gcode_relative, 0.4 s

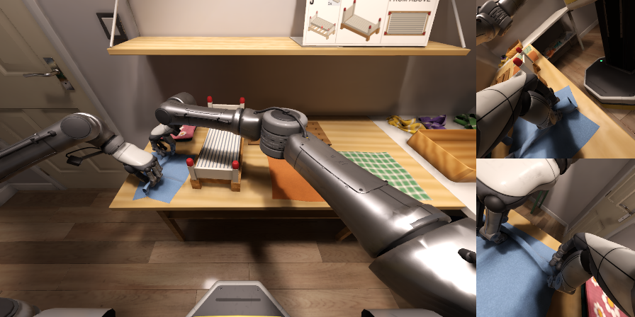R 624 301 820, 1 1 -100, 4 100 1, 20, tips 16 32 134, 25 69 136, 7 69 135, -11 69 131. L 472 312 821, 0 0 -100, 13 99 0, 0, tips 18 -46 133, 25 -60 135, 7 -58 135, -11 -54 132. Base. Head 0 45. Camera 136 4 1277, 70 0 -71, 0 -100 0

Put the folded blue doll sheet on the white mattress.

T1 G91 G1 X-1.1 Y-0.9 Z-1.4 A-0.1 B0.6 C-0.5 S31.2
T1 M100 (thumb) -0.1 -2.5 0.6
T1 M100 (index) -0.4 3.8 0.1
T1 M100 (middle) 0.0 3.5 0.1
T1 M100 (ring) 0.0 3.6 0.0
